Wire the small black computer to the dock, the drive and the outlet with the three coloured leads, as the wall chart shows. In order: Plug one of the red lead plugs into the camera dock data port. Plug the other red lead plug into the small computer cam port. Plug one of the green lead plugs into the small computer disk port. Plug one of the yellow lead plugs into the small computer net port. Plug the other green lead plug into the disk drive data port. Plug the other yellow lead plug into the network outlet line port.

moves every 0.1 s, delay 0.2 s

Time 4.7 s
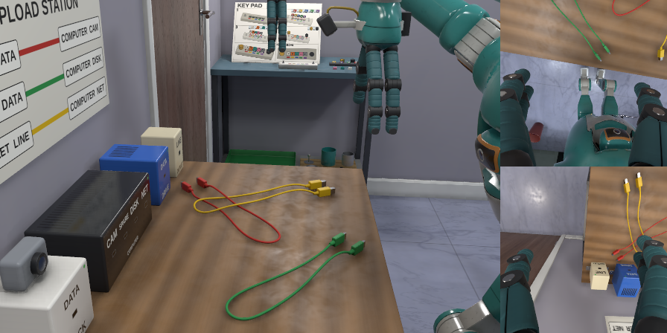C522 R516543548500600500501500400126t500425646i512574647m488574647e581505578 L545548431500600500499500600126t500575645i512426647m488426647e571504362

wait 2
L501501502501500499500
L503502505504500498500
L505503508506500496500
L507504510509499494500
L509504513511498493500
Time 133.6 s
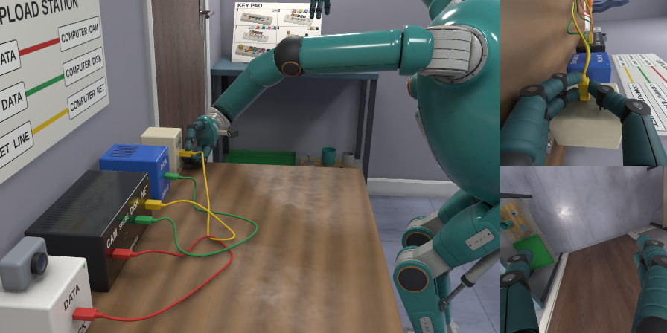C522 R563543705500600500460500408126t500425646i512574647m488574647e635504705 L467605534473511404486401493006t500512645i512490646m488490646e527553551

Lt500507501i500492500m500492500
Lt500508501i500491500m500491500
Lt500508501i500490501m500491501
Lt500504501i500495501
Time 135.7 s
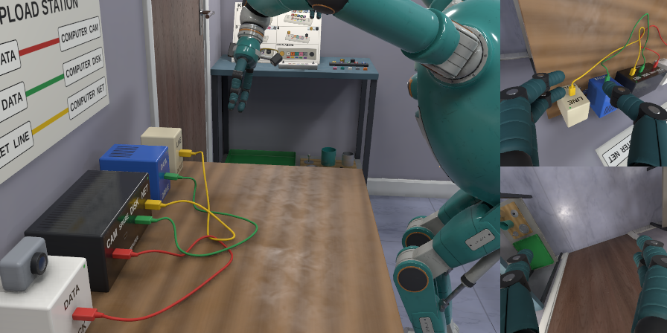C522 R563543704500600500460500408126t500425646i512574647m488574647e635504705 L497573538477586455491452413060t500539646i512462647m488463647e540511496

hold
hold
hold
hold
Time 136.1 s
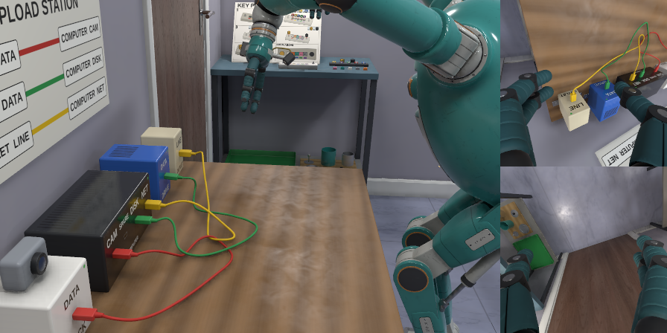C522 R563543704500600500460500408126t500425646i512574647m488574647e635504705 L501574537478587455490452413079t500549646i512452647m488452647e540510495

hold
hold
hold
hold
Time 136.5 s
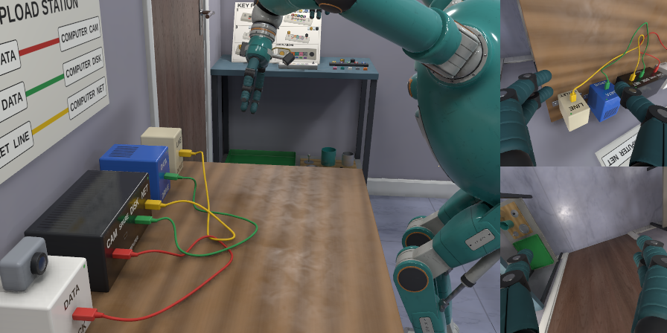C522 R563543704500600500460500408126t500425646i512574647m488574647e635504705 L501574537478587455490452413079t500549646i512452647m488452647e540510495

hold
hold
hold
hold
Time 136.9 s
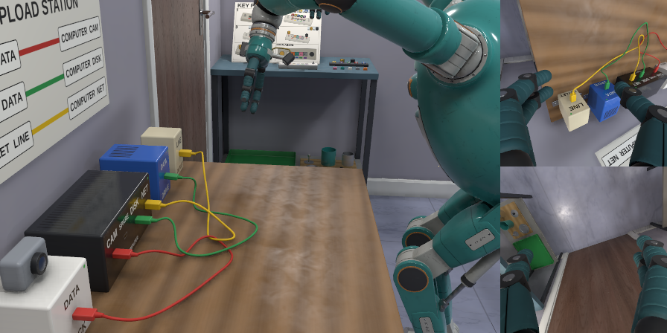C522 R563543704500600500460500408126t500425646i512574647m488574647e635504705 L501574537478587455490452413079t500549646i512452647m488452647e540510495

done
